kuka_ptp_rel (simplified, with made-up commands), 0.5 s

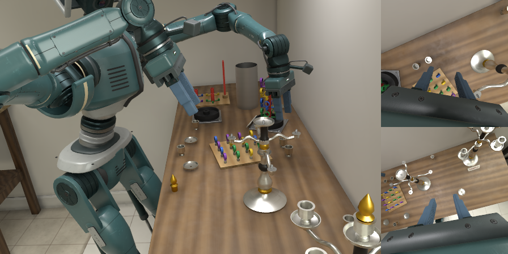R joints 130 66 -102 119 -79 83 38, 433 -254 1183, 41 12 -90, 27 -96 0, 42. L joints 103 34 -111 84 -82 72 33, 551 175 993, 12 -3 -99, -26 -96 0, 53. Torso joints 428. Base. Camera 708 -873 1439, -38 83 -41, 92 38 -10

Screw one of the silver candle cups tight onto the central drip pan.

R: PTP_REL {A1 0.00, A2 0.07, A3 -0.01, A4 0.01, A5 0.00, A6 -0.01, A7 -0.04}
L: PTP_REL {A1 -10.48, A2 0.05, A3 -2.39, A4 -11.99, A5 -0.22, A6 -2.86, A7 -7.05}
